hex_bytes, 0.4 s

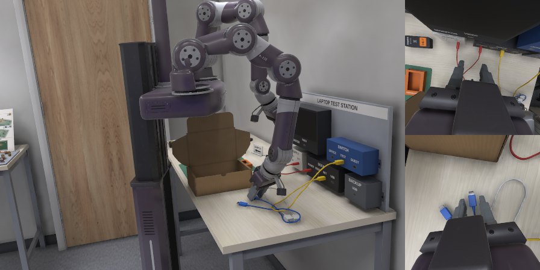R 155 522 1234, -33 82 47, 82 0 58, 33. L 307 337 1394, 44 89 12, 24 1 -97, 39. Base. Camera 540, -2 22 97, 100 7 0

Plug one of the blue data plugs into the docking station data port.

82D80E8047DC81081BA78800800800800800800956800800800
